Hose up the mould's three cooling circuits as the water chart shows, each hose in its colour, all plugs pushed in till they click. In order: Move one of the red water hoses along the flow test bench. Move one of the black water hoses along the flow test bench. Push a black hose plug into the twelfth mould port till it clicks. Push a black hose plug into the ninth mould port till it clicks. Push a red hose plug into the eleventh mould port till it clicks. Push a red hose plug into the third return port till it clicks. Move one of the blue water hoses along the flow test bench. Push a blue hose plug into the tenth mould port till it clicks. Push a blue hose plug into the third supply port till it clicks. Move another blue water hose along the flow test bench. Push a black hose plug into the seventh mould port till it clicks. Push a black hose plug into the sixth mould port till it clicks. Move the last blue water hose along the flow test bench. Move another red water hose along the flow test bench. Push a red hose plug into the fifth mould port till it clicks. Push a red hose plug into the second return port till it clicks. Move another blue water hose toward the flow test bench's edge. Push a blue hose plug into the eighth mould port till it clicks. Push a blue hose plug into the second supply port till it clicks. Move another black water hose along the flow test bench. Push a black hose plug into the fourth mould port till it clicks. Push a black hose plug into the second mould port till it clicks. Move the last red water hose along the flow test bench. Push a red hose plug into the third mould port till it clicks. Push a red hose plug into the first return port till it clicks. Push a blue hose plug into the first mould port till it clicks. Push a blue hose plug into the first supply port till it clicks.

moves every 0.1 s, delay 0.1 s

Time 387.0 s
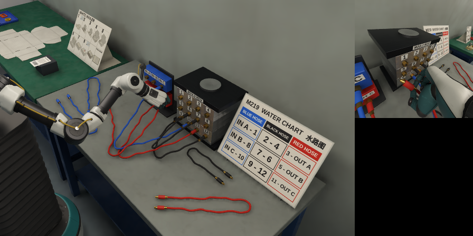C540 R483745574514589543595500469000t517535606i519555608m507545562r490543556l478542551e397730507

R501507497500504500500
R504517495501508499500
R505522494502512499500
R505521494502515499500
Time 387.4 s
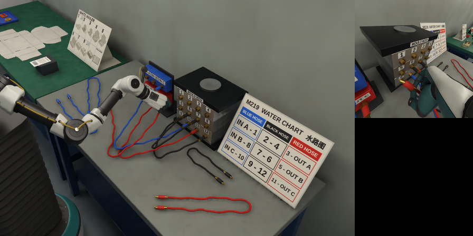C540 R485752572518589542592500460000t517535606i519555608m507545562r490543556l478542551e395734510

R504519494502517499500
R504516495502517498500t501510495i502491494
R504515497502517498500i502491495
R505515499502516498500
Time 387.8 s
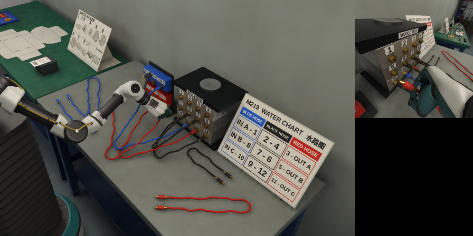C540 R488760570530587539579500439000t517535606i519555608m507545562r490543556l478542551e391740518

R507512503501514498500
R508510506501512499500t501509496
R507507507500508499500t501510495
R506504506500504499500t501509496
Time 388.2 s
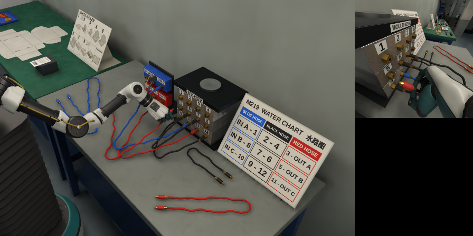C540 R492765572537586535568500426000t517535606i519555608m507545562r490543556l478542551e390741530

R503501504
R501499501
hold
hold
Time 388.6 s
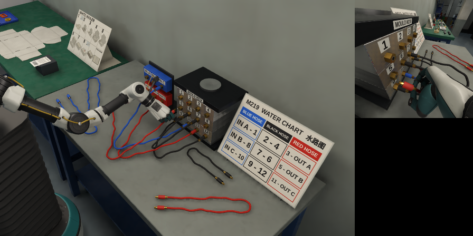C540 R493766573538586534567500426000t517535606i519555608m507545562r490543556l478542551e390740533

R498498500
R498498500500501500500
hold
hold
hold
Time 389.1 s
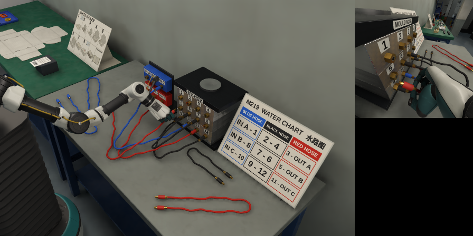C540 R493766573538586534566500425000t517535606i519555608m507545562r490543556l478542551e390740534

hold
R499498499
hold
R499497499
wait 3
R504500498500502500500
R508501497500505500500
